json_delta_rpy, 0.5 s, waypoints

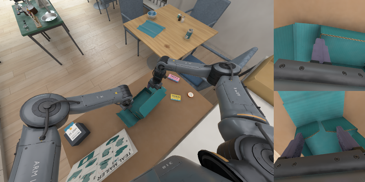R 462 -294 83, -14 19 -97, -95 -32 7, 83. L 420 -42 83, 1 0 -100, 33 -94 0, 0. Base. Camera 215 -27 807, 38 -18 -91, -42 -91 0

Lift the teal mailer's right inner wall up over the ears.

{"right": {"position": {"x": -4.6, "y": 2.6, "z": -13.1}, "rotation": {"roll": -1.1, "pitch": 1.6, "yaw": 0.0}, "grip": 0.90}, "left": {"position": {"x": -11.3, "y": 66.8, "z": 42.1}, "rotation": {"roll": -1.3, "pitch": 4.2, "yaw": -0.1}}, "base": {"forward": -0.2, "left": -0.1, "turn_left": 0.0}}
